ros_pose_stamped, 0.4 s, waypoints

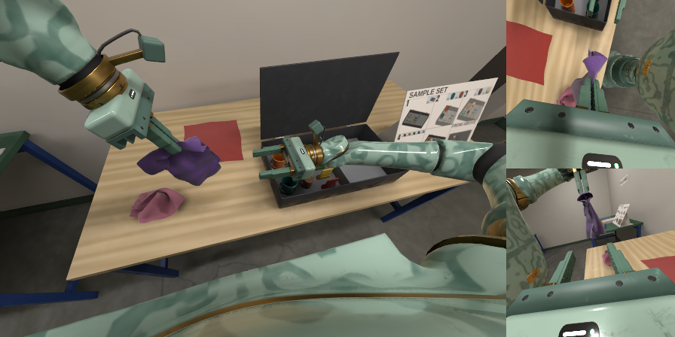R 364 -96 263, 2 100 4, 100 -2 -1, 60. L 374 79 365, 0 -34 -94, -100 2 0, 4. Base. Head -14 55. Camera 122 -17 606, 56 -14 -82, -24 -97 0
right_pose: {position: {x: 0.3641, y: -0.0965, z: 0.2629}, orientation: {x: -0.498, y: -0.484, z: -0.512, w: 0.505}}
right_gripper: {position: 0.0595}
left_pose: {position: {x: 0.3736, y: 0.0789, z: 0.3651}, orientation: {x: 0.690, y: -0.703, z: 0.124, w: 0.122}}
left_gripper: {position: 0.0037}
base: {forward: 0.0000, left: 0.0000, turn_left: 0.000}
head: {pan: -0.242, tilt: 0.961}

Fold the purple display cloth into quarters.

right_pose: {position: {x: 0.3795, y: -0.0897, z: 0.2505}, orientation: {x: -0.463, y: -0.501, z: -0.493, w: 0.540}}
left_pose: {position: {x: 0.3738, y: 0.0789, z: 0.3651}, orientation: {x: 0.690, y: -0.702, z: 0.124, w: 0.122}}
left_gripper: {position: 0.0000}
base: {forward: 0.0002, left: -0.0001, turn_left: 0.000}
